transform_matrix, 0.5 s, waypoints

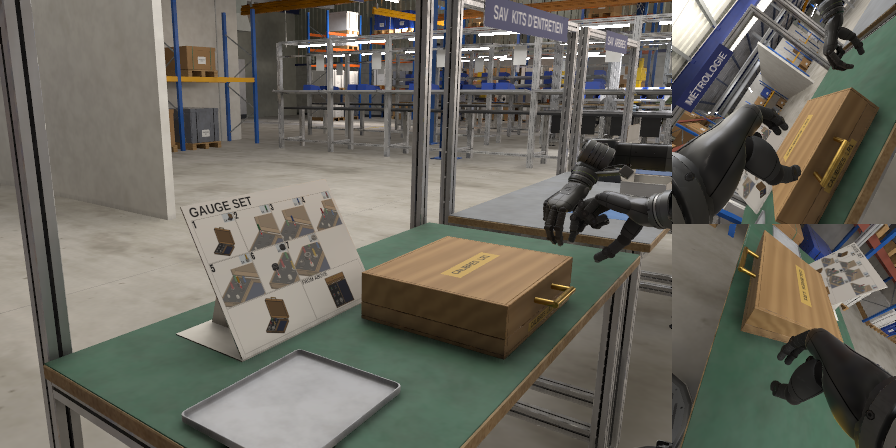R 385 75 114, 0 0 -100, 53 85 1, 34, tips 15 22 124, 23 71 125, 6 72 125, -10 40 66, -21 39 60. L 300 417 200, 62 -10 -78, -59 60 -54, 60, tips 15 -9 124, 23 -84 125, 6 -84 125, -10 -40 66, -21 -39 59. Base. Camera 208 1539 473, 48 -85 -23, -87 -49 0
right matrix: -0.849 0.528 0.003 0.385 0.528 0.849 0.005 0.075 0.000 0.006 -1.000 0.114; gripper: 0.034; thumb: 0.015 0.022 0.124; index: 0.023 0.071 0.125; middle: 0.006 0.072 0.125; ring: -0.010 0.040 0.066; little: -0.021 0.039 0.060
left matrix: -0.522 -0.590 0.616 0.300 -0.795 0.598 -0.102 0.417 -0.308 -0.543 -0.781 0.200; gripper: 0.060; thumb: 0.015 -0.009 0.124; index: 0.023 -0.084 0.125; middle: 0.006 -0.084 0.125; ring: -0.010 -0.040 0.066; little: -0.021 -0.039 0.059
base: 0.000 0.000 0.000

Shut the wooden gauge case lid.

right matrix: -0.849 0.528 0.002 0.385 0.528 0.849 0.006 0.075 0.001 0.006 -1.000 0.114; middle: 0.007 0.072 0.125
left matrix: -0.522 -0.589 0.617 0.302 -0.795 0.597 -0.102 0.419 -0.308 -0.544 -0.780 0.199; thumb: 0.016 -0.009 0.124; index: 0.023 -0.085 0.125; middle: 0.006 -0.085 0.125; ring: -0.010 -0.040 0.065
